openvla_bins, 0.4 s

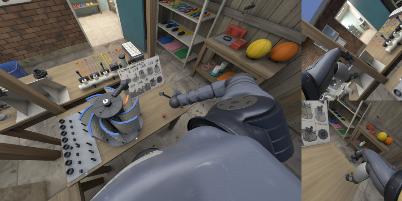R 186 -20 837, -2 31 95, 51 -81 28, 46, tips 15 16 124, 24 77 125, 6 77 125, -10 40 66, -21 39 59. L -733 -4 497, -32 13 94, 18 98 -7, 34, tips 15 -22 124, 23 -71 125, 6 -71 126, -10 -40 66, -22 -39 60. Base. Head -30 58. Camera 1575, 0 -53 -85

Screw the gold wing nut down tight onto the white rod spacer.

185 143 153 94 149 170 122 128 128 128 128 128 128 128 128 128 128 128 128 128 128 128 128 128 128 128 128 128 91 128 128 128 128 128 128 128 128 128 128 128 128 128 128 128 128 128 128 128 128
